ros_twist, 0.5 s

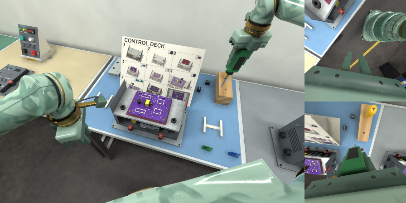R 480 -455 289, -1 0 -100, -18 -98 0, 42. L 333 143 222, -2 1 -100, -100 1 2, 22. Base. Camera 113 -18 646, 58 -14 -80, -24 -97 0

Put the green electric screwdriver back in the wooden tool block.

right_twist: {linear: {x: 0.046, y: -0.131, z: -0.067}, angular: {x: -0.01, y: 0.00, z: -0.57}}
right_gripper: {position: 0.031}
left_twist: {linear: {x: 0.000, y: 0.000, z: 0.000}, angular: {x: 0.00, y: 0.00, z: 0.00}}
left_gripper: {position: 0.022}
cmd_vel: {linear: {x: 0.000, y: 0.000}, angular: {z: 0.000}}
